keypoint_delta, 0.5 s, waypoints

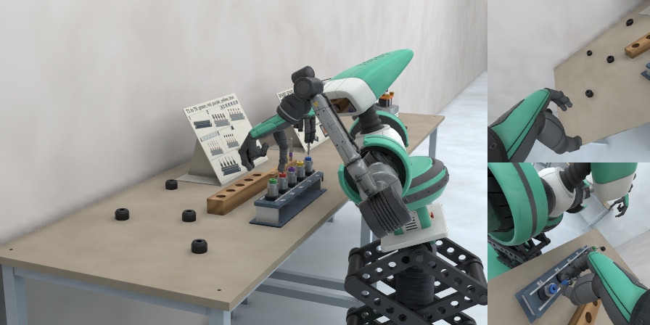R 215 482 2270, 0 100 0, -1 0 -100, 5, tips 16 35 124, 24 55 126, 6 55 126, -10 43 56, -22 42 51. L 52 414 1635, 0 100 1, 96 0 -29, 60, tips 15 -9 124, 24 -84 125, 7 -84 125, -10 -41 66, -22 -39 60. Base. Camera 1473, 0 24 97, 100 0 0

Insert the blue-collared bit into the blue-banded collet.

R498504509501501483501499492t501512496i498494498m500495497r499500501l501499500 L500500500t500500500i500500500m500500500l500500500
